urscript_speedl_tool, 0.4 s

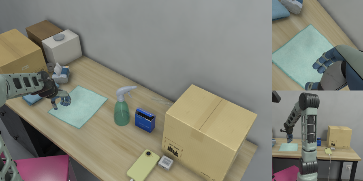R -357 867 807, -9 99 -14, 48 17 86, 29, tips 13 19 105, 18 60 106, 3 60 106, -11 60 102, -24 62 92. Camera 976, 0 69 72, 100 0 0

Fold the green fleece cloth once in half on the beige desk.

speedl(in_tool([0.000, 0.051, 0.115, -0.34, -0.01, 0.05]), a=5)
rq_move(164)
set_thumb([0.000, 0.000, 0.000])
set_index([0.000, 0.000, 0.000])
set_middle([0.000, 0.000, 0.000])
set_ring([0.000, 0.000, 0.000])
set_little([0.000, 0.000, 0.000])
